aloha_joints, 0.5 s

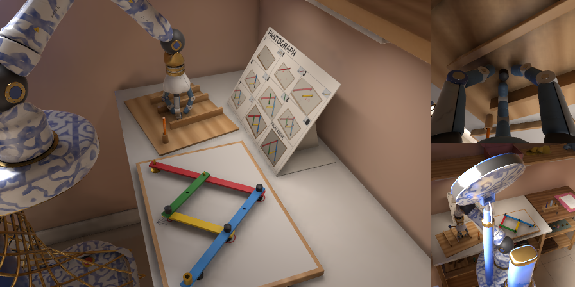R joints -43 49 -22 98 27 38 52, 495 213 26, 0 0 -100, 69 -72 0, 30, tips 0 -23 147, 20 12 147, -20 11 147. Torso joints 533. Base. Camera 304 -838 705, 23 76 -61, 95 -30 -2
[-0.742, 0.848, -0.388, 1.718, 0.467, 0.671, 0.907, 0.21, 0.000, -0.023, 0.147, 0.020, 0.012, 0.147, -0.020, 0.011, 0.147, 0.533, 0.000, 0.000, 0.000]

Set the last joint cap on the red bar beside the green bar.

[-0.742, 0.847, -0.387, 1.720, 0.468, 0.667, 0.906, 0.13, 0.000, -0.017, 0.147, 0.015, 0.009, 0.147, -0.016, 0.009, 0.147, 0.533, 0.000, 0.000, 0.000]
